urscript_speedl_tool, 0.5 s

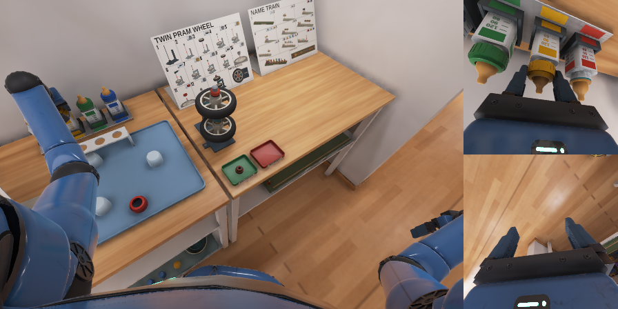R 679 737 183, 0 100 0, -99 0 12, 94. L -651 544 582, -37 82 44, -75 1 -66, 53. Base. Head 7 55. Camera 1448, 0 82 58, 100 0 0

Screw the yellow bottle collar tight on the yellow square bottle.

speedl(in_tool([0.000, 0.000, 0.000, 0.00, 0.00, 0.00]), a=5) # right
rq_move(0) # right
speedl(in_tool([0.000, 0.003, 0.000, 0.90, 0.01, 1.30]), a=5) # left
rq_move(82) # left
set_base([0.000, 0.000, 0.000])
set_head([0.00, 0.00])
